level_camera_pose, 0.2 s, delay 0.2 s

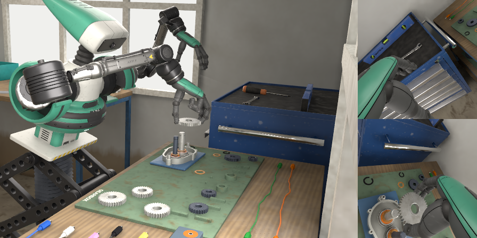R 45 280 1198, 0 100 0, 95 0 31, 62, tips 15 8 124, 24 85 125, 6 85 125, -10 42 56, -22 42 51. L 50 157 1607, 0 100 0, -92 0 39, 96, tips 15 12 123, 21 -106 124, 4 -106 125, -13 -107 122, -28 -104 102. Base. Camera 422, 1 23 97, 100 -5 0
R511570550500600500595500531062t500500500i500500500m500500500r500500500l500500500 L512539652500600500408500539096t500500500i500500500m500500500r500500500l500500500 B500500500

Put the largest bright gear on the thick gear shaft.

R507577553500600500595500531047t502525497i499486499m500488498r500500501
